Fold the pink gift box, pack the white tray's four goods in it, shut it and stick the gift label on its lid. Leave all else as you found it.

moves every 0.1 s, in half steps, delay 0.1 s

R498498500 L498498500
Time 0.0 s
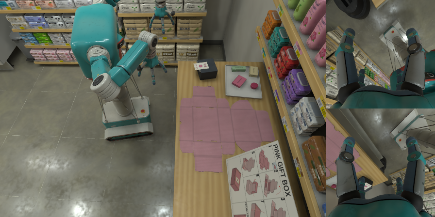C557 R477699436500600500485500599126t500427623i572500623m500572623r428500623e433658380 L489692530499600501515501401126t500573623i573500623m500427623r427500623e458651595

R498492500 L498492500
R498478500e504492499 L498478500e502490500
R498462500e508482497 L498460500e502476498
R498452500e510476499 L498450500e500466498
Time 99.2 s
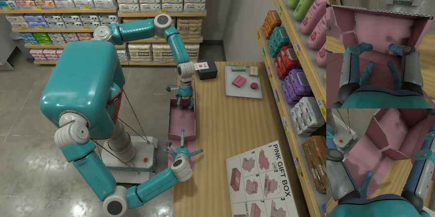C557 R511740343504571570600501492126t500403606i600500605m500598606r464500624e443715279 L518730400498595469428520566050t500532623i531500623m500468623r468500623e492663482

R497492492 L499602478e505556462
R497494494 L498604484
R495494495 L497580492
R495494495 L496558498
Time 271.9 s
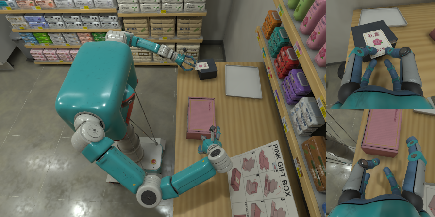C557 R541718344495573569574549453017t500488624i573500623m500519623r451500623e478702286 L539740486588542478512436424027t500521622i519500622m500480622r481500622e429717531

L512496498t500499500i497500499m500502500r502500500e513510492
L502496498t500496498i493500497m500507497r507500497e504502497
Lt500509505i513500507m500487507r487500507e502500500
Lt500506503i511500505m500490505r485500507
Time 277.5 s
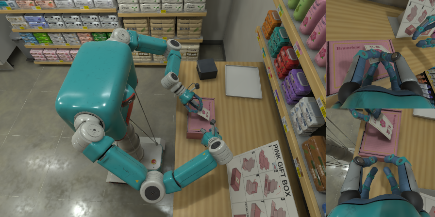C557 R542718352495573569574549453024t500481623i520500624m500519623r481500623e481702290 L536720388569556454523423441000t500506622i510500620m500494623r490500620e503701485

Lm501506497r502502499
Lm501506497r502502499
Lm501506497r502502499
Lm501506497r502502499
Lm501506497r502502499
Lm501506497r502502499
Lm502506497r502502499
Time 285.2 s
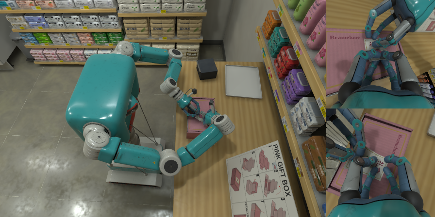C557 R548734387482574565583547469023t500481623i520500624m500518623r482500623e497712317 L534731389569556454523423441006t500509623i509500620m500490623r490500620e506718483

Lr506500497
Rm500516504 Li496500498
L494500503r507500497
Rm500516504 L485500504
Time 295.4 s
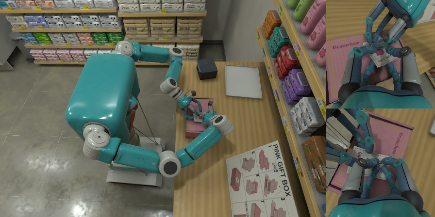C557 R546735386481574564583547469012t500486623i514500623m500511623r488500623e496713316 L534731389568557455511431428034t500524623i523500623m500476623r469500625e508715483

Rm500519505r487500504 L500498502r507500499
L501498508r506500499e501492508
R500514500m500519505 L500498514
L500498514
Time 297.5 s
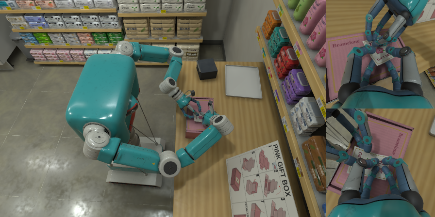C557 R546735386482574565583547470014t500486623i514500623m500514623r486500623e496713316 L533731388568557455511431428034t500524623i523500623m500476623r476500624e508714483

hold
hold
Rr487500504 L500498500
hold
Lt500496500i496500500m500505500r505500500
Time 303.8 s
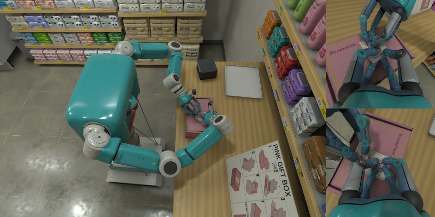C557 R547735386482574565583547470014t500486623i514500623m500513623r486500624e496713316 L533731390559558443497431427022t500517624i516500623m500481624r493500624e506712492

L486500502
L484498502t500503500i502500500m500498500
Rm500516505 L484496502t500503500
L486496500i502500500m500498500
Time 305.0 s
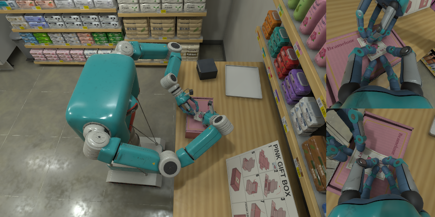C557 R546735386482574565583547470012t500486623i514500623m500512622r487500622e496713316 L529731391559558443497431427035t500526623i523500623m500477624r494500623e506713492

R498518498m500520506
hold
Rr495500503
Rm500521506
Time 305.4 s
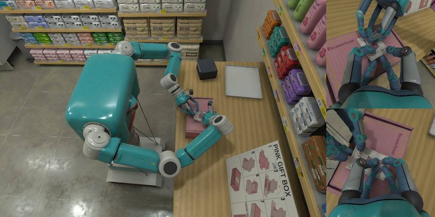C557 R546735386482574565583547470012t500486623i514500623m500512622r487500622e496713316 L529731391559557443497431427034t500525623i523500623m500477624r494500623e506713492

Rr494500503
hold
Rm500522507
Rr493500503
L502498500t500499500m500499500r489500501
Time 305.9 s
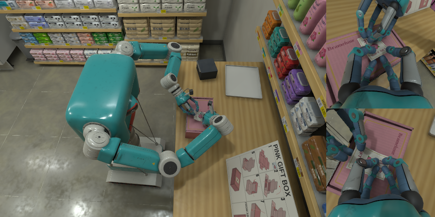C557 R546735386482574565583547470012t500486623i514500623m500512623r487500623e496713316 L529731391559557443497431427034t500525623i523500623m500477624r494500623e506713492

Rm500523506 L504496502r482500500
L505494505r484500500
L505494505
Rm500524507r492500504 L503496504
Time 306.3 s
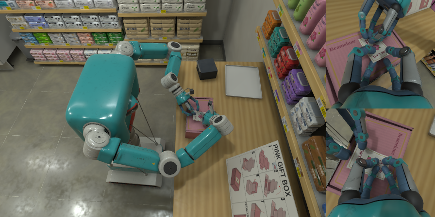C557 R546735386482574565583547470013t500486623i514500623m500512623r487500623e496713316 L530731391559557443497431427034t500524623i523500623m500476624r478500623e506712493

L503496504
L503496504
Rm500525506 L504496502
Rr491500503 L504496502
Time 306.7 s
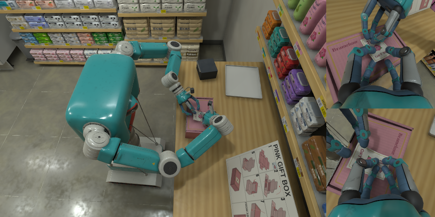C557 R546735386482574565583547470013t500486623i514500623m500512623r487500623e496713316 L531730392559557443497431427034t500524623i523500623m500476624r477500623e505711494

L504498502
L504498502
hold
Rm500526506r490500503
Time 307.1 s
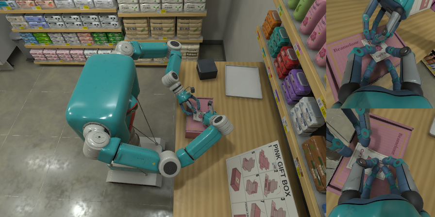C557 R546735386482574565583547470013t500486623i514500623m500512623r487500623e496713316 L531730393559557443497431427034t500524623i523500623m500476624r477500623e505711495

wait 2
Rm500527506
Rr490500503
hold
Rr489500503
hold
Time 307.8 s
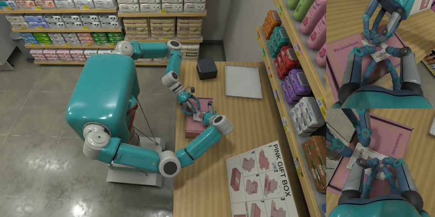C557 R546735386482574565583547470013t500486623i514500623m500513623r487500623e496713316 L531730393559557443497431427034t500524623i523500623m500476624r477500623e505711495

Rm500528507 L495498505
Rr490500504 L487498510
L480496516
R500518498r490500504 L477492519
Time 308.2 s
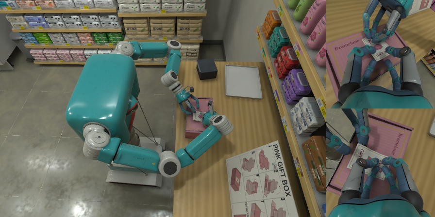C557 R546735386482574565583547470013t500486623i514500623m500513623r486500623e496713316 L529730394559557443497431427034t500524623i523500623m500476624r477500623e505711496

Rm500528506 L478482528e493484525
L480470534e494472533
L486458547
L498452564506502503500
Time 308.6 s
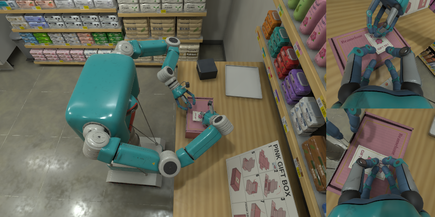C557 R546735386482574565583547470013t500486623i514500623m500513623r486500623e496713316 L524725401559557443497431427034t500524623i523500623m500476624r477500623e503706504

Rm500528506 L520452595527506507500
L538458614545510514500
L531470587537508513500
L516484546521506509500
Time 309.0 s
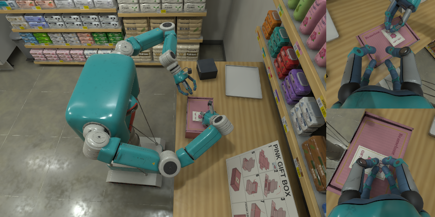C557 R546735386482574565583547470014t500486623i514500623m500513623r486500623e496713316 L529715422552572454497448415034t500524623i523500623m500476624r477500623e495687519

Rr491500504 L510494517512502503500
hold
Rm500528506
hold
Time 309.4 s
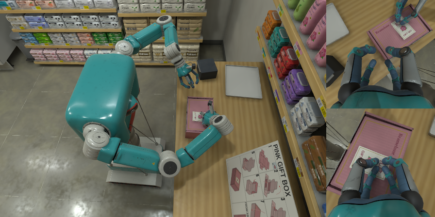C557 R546735386482574565583547470014t500486623i514500623m500513623r486500623e496713316 L530714426550576459496455411034t500524623i523500623m500476624r477500623e495685519

hold
R500518498m500528506
hold
L502500500
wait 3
R492518499
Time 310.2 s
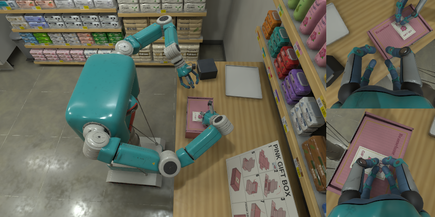C557 R546735386482574565583547470014t500486623i514500623m500514623r486500623e496712316 L530715426550576459496454411034t500524623i523500623m500476624r477500623e495685519

R480516501
R471516502
R468518502r494500502
R471520502m500520504r496500501
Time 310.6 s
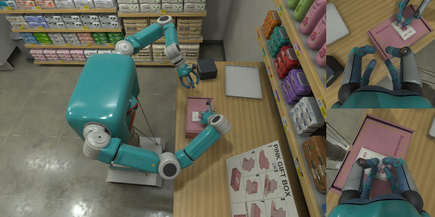C557 R543734387483574565583546469021t500486623i514500623m500521625r482500625e495715313 L531715426550576459496454411034t500524623i523500623m500476624r477500623e495685519

R478518501m500517504r497500500
R482518502m500514504r498500500
R486516500m500512504r499500500
Rm500510504
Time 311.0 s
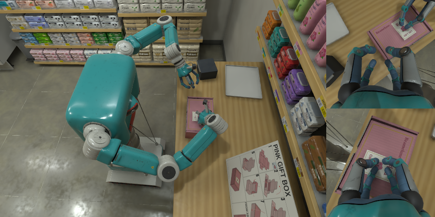C557 R541733387483574565583546469023t500486623i514500623m500523626r482500625e494716312 L531715426550576459496454411034t500524623i523500623m500476624r477500623e495685519

Rm500508503r501500500
R492516501m500507503r501500499
Rm500506503r501500500
Rm500505502r503500499
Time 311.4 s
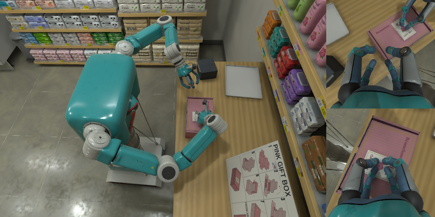C557 R540734387483574565583546469020t500486623i514500623m500520626r483500624e494716312 L531715426550576459496454411034t500524623i523500623m500476624r477500623e495685519

R486512502497498506500m500505502
R477510503499498508500m500506502
R473510503499500508500m500506502
R471510502499500508500m500505502
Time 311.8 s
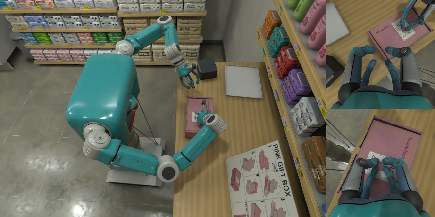C557 R538734387481574565582548470017t500486623i514500623m500517625r485500624e493717311 L531715426550576459496454411034t500524623i523500623m500476624r477500623e495685519

R471510502499498508500m500505502
R472508500499500508500m500505502
R470508500499500508500m500506502
R468508502499500508500
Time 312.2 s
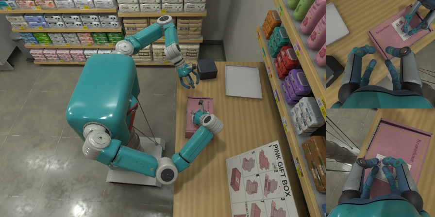C557 R533735388478573565580551469014t500486623i514500623m500514624r486500624e492720309 L531715426550576459496454411034t500524623i523500623m500476624r477500623e495685519

R471510502499500508500
R478508501
R484508500500498504500m500508503
R490510499
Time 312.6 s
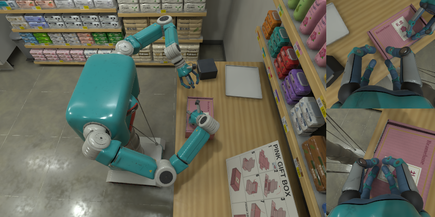C557 R528735388476572565579554469012t500486623i514500623m500512623r486500624e491721308 L531715426550576459496454411034t500524623i523500623m500476624r477500623e495685519

Rm500509503
Rm500510504
Rm500511504
hold
Rm500512504
hold
R496510500m500513505
R498492500t500492500i508500500m500522504r492500500
R496484500t500487500i513500500m500530503r486500500
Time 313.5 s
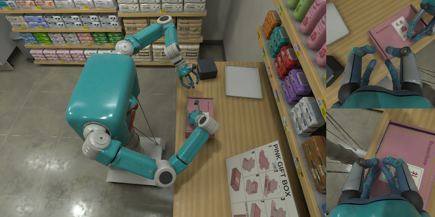C557 R528735388475572565579554470012t500486623i514500623m500512622r486500623e491721308 L531715426550576459496454411034t500524623i523500623m500476624r477500623e495685519

R499470492m500530501r488500500
R501452478m500525500
R505438456500502500500m500511499
R507438432498506498500m500492499
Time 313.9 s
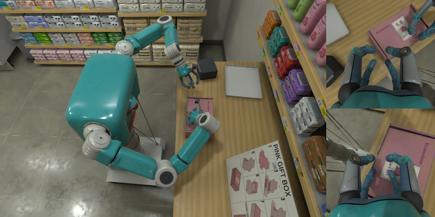C557 R528728385475572565578554470054t500474623i526500623m500541624r474500623e492716305 L531715426550576459496454411034t500524623i523500623m500476624r477500623e495685519

R508442404499510496500m500485499
R510446374497516494500
R509454362495522493500
R508460370493522491500m500496500e459480424
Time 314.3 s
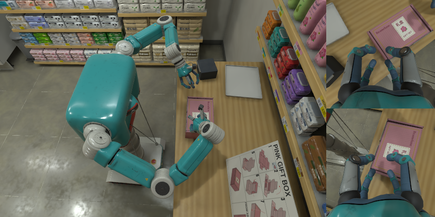C557 R531716362485574565577551460043t500473623i527500623m500530623r473500623e486710288 L531715426550576459496454411034t500524623i523500623m500476624r477500623e495685519

R504470404495516493500
R503482448497508496500
R501494480
R500498496500502500500
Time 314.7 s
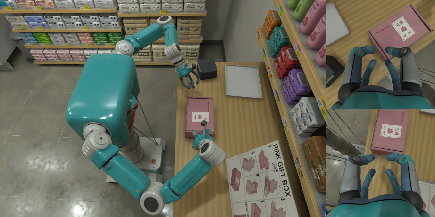C557 R532711344494577564574546451040t500473623i527500623m500527623r473500623e481708281 L531715426550576459496454411034t500524623i523500623m500476624r477500623e495685519

hold
hold
R498496502
hold
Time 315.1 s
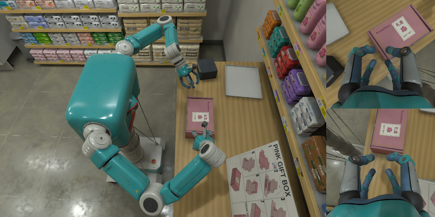C557 R532711344495577564574546451040t500473623i527500623m500527623r473500623e481708280 L531715426550576459496454411034t500524623i523500623m500476624r477500623e495685519

hold
R498498500
hold
hold
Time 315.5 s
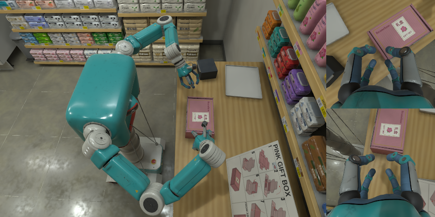C557 R532711344495577564574546451040t500473623i527500623m500527623r473500623e481708280 L531715426550576459496454411034t500524623i523500623m500476624r477500623e495685519

hold
hold
hold
hold
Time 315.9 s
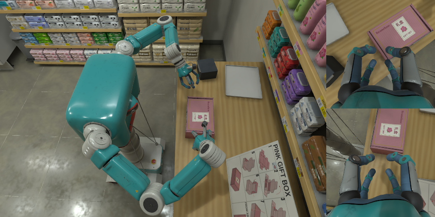C557 R532711344495577564574546451040t500473623i527500623m500527623r473500623e481708280 L531715426550576459496454411034t500524623i523500623m500476624r477500623e495685519

done
